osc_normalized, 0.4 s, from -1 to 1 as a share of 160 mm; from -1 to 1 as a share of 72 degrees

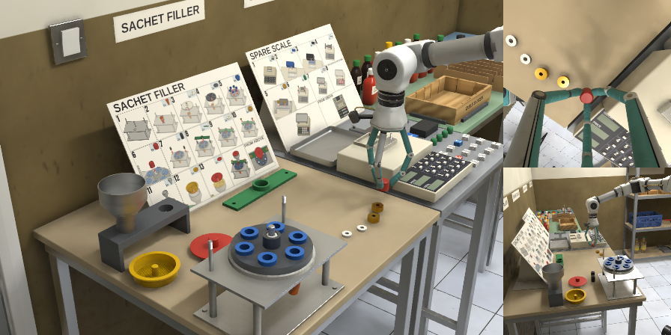R 310 -715 48, 0 0 -100, -32 -95 0, 21, tips 0 -17 199, 13 8 199, -16 9 199. Base. Camera 371 715 776, 16 -88 -44, -98 -18 -1

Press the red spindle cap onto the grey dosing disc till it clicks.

[0.167, 0.357, 0.256, 0.000, 0.000, 0.000, 0.93, 0.000, 0.000, 0.000, 0.000, 0.000, 0.000, 0.000, 0.000, 0.000, 0.000, 0.000, 0.000]
